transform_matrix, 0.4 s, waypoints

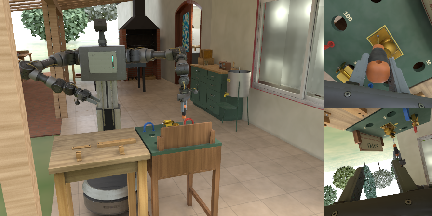R 435 -35 273, 24 88 -42, -96 26 0, 51. L 483 575 200, 0 0 -100, 79 -61 0, 33. Base. Camera 2307 184 747, -95 12 -28, 13 99 -1
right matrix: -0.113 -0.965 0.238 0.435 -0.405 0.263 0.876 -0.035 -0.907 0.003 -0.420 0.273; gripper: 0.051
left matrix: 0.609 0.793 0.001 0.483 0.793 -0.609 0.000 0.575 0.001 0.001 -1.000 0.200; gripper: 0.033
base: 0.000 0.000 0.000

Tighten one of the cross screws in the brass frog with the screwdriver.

right matrix: -0.114 -0.965 0.238 0.436 -0.405 0.264 0.876 -0.035 -0.907 0.004 -0.420 0.273
left matrix: 0.610 0.792 0.000 0.483 0.792 -0.610 0.000 0.577 0.000 0.000 -1.000 0.192; gripper: 0.000
base: 0.000 0.000 0.001
